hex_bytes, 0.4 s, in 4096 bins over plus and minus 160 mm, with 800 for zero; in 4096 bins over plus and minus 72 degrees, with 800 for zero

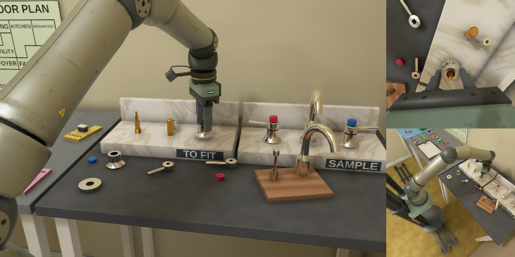R 20 380 931, 0 100 0, -31 0 95, 47. Base. Camera 460, -1 39 92, 100 3 0

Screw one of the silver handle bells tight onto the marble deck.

7FF80182A800800800F04800800800
